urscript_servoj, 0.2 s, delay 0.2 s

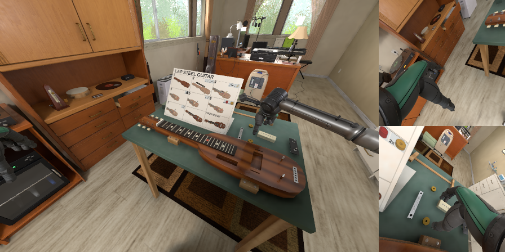R joints 83 52 -76 87 45 -78 72, 633 -330 902, 0 0 -100, 82 -58 0, 68, tips 15 5 125, 24 88 125, 6 88 125, -10 40 66, -21 39 60. L joints 113 116 -89 135 68 -79 47, 365 452 1008, 1 -1 -100, -88 -47 0, 96, tips 15 12 123, 21 -106 124, 4 -106 125, -13 -107 122, -28 -104 102. Torso joints 226. Base. Head 0 30. Camera 155 0 1289, 78 0 -62, 0 -100 0
servoj([1.4422, 0.9158, -1.3244, 1.5136, 0.7912, -1.3583, 1.2540]) # right
rq_move(74) # right
set_thumb([0.015, 0.005, 0.125]) # right
set_index([0.024, 0.088, 0.125]) # right
set_middle([0.006, 0.088, 0.125]) # right
set_ring([-0.010, 0.040, 0.066]) # right
set_little([-0.021, 0.039, 0.060]) # right
servoj([1.9776, 2.0165, -1.5610, 2.3527, 1.1946, -1.3721, 0.8289]) # left
rq_move(0) # left
set_thumb([0.015, 0.012, 0.123]) # left
set_index([0.021, -0.106, 0.124]) # left
set_middle([0.004, -0.106, 0.125]) # left
set_ring([-0.013, -0.107, 0.122]) # left
set_little([-0.028, -0.104, 0.102]) # left
set_torso([0.226])
set_base([0.000, 0.000, 0.0000])
set_head([-0.0004, 0.5239])

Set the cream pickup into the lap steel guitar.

servoj([1.4151, 0.9849, -1.3253, 1.3937, 0.8164, -1.2215, 1.1491]) # right
rq_move(73) # right
set_thumb([0.015, 0.004, 0.125]) # right
set_base([0.000, 0.000, 0.0001])
